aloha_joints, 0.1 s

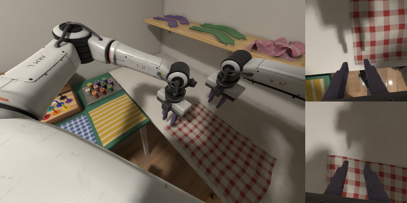R joints 93 20 -99 79 -103 83 -89, 588 -126 869, 26 -16 -95, -51 -86 1, 37. L joints 97 24 -104 106 -87 77 -124, 402 63 844, -1 -1 -100, -42 -91 1, 37. Torso joints 314. Base. Head 24 49. Camera 141 31 1279, 60 26 -76, 41 -91 0
[1.686, 0.426, -1.816, 1.858, -1.515, 1.345, -2.162, 0.29, 1.626, 0.346, -1.728, 1.373, -1.804, 1.454, -1.553, 0.29, 0.314, 0.000, 0.000, 0.000, 0.418, 0.860]

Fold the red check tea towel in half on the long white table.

[1.674, 0.435, -1.818, 1.862, -1.523, 1.332, -2.201, 0.29, 1.600, 0.232, -1.729, 1.208, -1.806, 1.434, -1.608, 0.29, 0.314, 0.000, 0.000, 0.000, 0.418, 0.860]
